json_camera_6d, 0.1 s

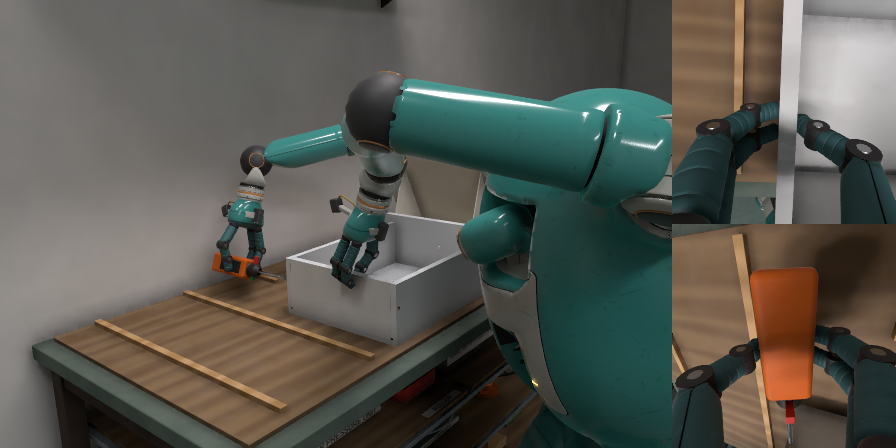R -218 93 1345, -18 98 -2, 62 13 78, 35, tips 0 -24 145, 12 28 146, -12 28 146. L 27 97 1130, -24 86 45, 66 -20 73, 8, tips 0 16 144, 12 -9 145, -12 -9 145. Base. Camera 480, -3 -97 -24
{"right": {"position": [-0.218, 0.093, 1.345], "rotation": [-0.766, -0.127, 0.630, 0.618, 0.127, 0.776], "gripper": 0.035, "thumb": [0.000, -0.024, 0.145], "index": [0.012, 0.028, 0.146], "middle": [-0.012, 0.028, 0.146]}, "left": {"position": [0.027, 0.097, 1.130], "rotation": [-0.717, -0.467, 0.517, 0.656, -0.202, 0.727], "gripper": 0.008, "thumb": [0.000, 0.016, 0.144], "index": [0.012, -0.009, 0.145], "middle": [-0.012, -0.009, 0.145]}, "base": [0.000, 0.000, 0.000]}

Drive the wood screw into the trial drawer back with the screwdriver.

{"right": {"position": [-0.215, 0.092, 1.344], "rotation": [-0.766, -0.126, 0.631, 0.618, 0.127, 0.776], "gripper": 0.020, "thumb": [0.000, 0.008, 0.129], "index": [0.012, 0.001, 0.137], "middle": [-0.012, 0.000, 0.136]}, "left": {"position": [0.026, 0.104, 1.132], "rotation": [-0.719, -0.463, 0.519, 0.656, -0.203, 0.727], "gripper": 0.000, "thumb": [0.000, -0.015, 0.127], "index": [0.012, 0.014, 0.133], "middle": [-0.012, 0.014, 0.133]}, "base": [0.000, 0.000, 0.000]}
